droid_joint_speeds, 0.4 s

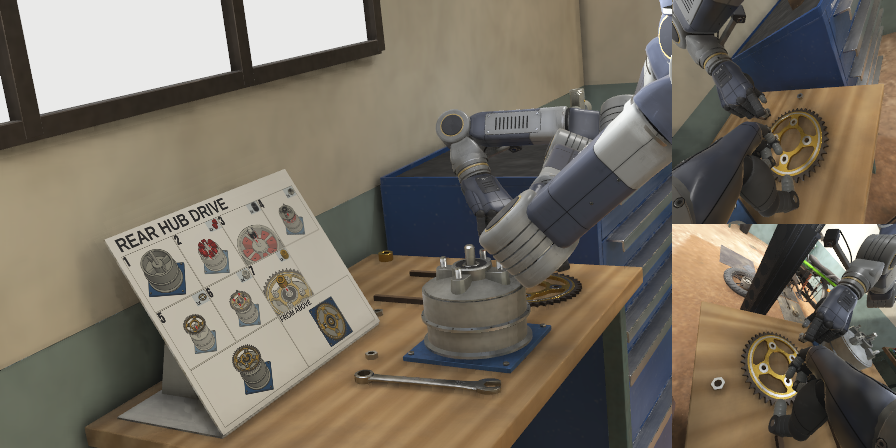R joints 58 57 -67 60 80 -114 -125, 421 -360 58, 0 0 -100, -59 81 0, 19, tips 17 23 106, 17 71 107, 6 44 75, -10 40 66, -22 39 59. L joints -16 51 -78 83 24 -67 44, 330 -235 58, 0 0 -100, -59 80 0, 19, tips 17 -23 107, 17 -71 108, 6 -44 74, -10 -40 66, -21 -39 60. Torso joints 620. Base. Camera 171 1263 544, 32 -92 -24, -95 -29 -12

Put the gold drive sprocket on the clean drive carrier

[0.01, 0.04, -0.33, -0.17, 0.16, 0.28, -0.14, 0.80, 0.000, 0.000, 0.000, 0.000, 0.000, 0.000, 0.000, 0.000, 0.000, 0.000, 0.000, 0.000, 0.000, 0.000, 0.000, 0.02, -0.13, -0.09, -0.13, -0.13, 0.19, 0.02, 0.80, 0.000, 0.000, 0.000, 0.000, 0.000, 0.000, 0.000, 0.000, 0.000, 0.000, 0.000, 0.000, 0.000, 0.000, 0.000, 0.003, 0.000, 0.000, 0.000]
